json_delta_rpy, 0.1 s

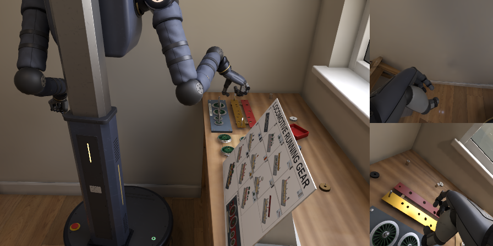R 273 -507 851, 0 -1 -100, 15 -99 1, 33, tips 16 13 111, 16 78 109, 6 44 75, -10 40 66, -21 40 59. L 204 317 707, 0 0 -100, -70 -72 0, 10, tips 15 -29 124, 15 -64 126, 6 -44 74, -10 -40 66, -22 -39 59. Base. Camera -1017 -492 1418, 86 14 -49, 17 -99 1

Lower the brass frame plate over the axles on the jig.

{"right": {"position": {"x": 0.5, "y": -2.0, "z": -1.4}, "rotation": {"roll": 0.1, "pitch": 0.1, "yaw": 0.0}, "grip": 0.29, "thumb": {"thumb_x": 0.4, "thumb_y": 1.8, "thumb_z": -0.5}, "index": {"index_x": 1.0, "index_y": -2.5, "index_z": -0.7}}}
